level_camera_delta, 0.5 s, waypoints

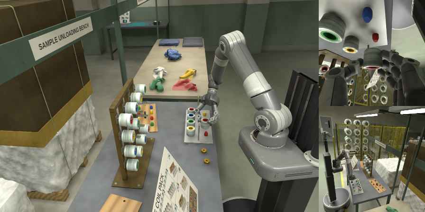R 244 780 1153, -31 71 -64, 89 -2 -46, 49, tips 0 -34 175, 30 31 177, 0 38 179, -30 29 177. Base. Camera 902, -3 50 87, 100 5 0

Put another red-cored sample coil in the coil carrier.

R509530498500501499484t500512497i500493499m500487497r500498499 B500500500
